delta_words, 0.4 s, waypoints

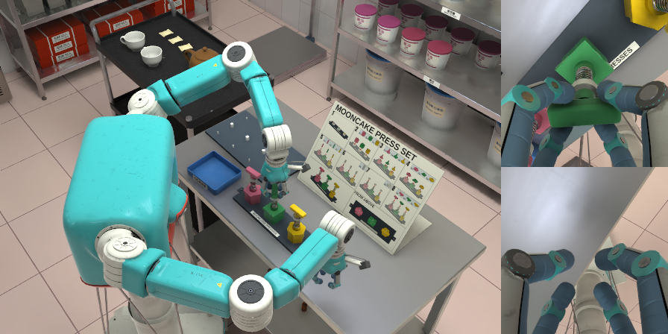R 199 1236 812, -1 100 0, -92 -1 -39, 27, tips 0 -20 123, 20 0 123, 0 20 123, -20 0 123. L 66 1201 1099, 0 100 0, 62 0 -78, 32, tips 0 22 124, 19 0 124, 0 -23 124, -20 0 123. Base. Camera 1339, 0 71 71, 100 1 0

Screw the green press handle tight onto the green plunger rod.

R right 0 open 1t500500500i500500500m500500500r500500500 L down 1 away 1 cw 42 close 21t500475485i467500476m500535477r533500478 B500500500
